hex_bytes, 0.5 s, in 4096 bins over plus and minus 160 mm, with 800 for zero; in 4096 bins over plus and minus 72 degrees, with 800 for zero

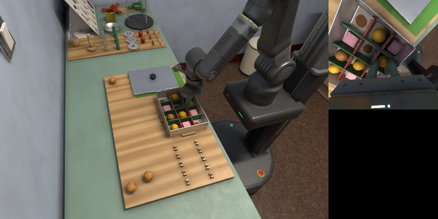R 138 691 625, 0 100 0, 52 0 85, 29. Base. Camera 749, 2 77 64, 100 -3 0

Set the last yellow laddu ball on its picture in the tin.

80480780C800800800B47800800800
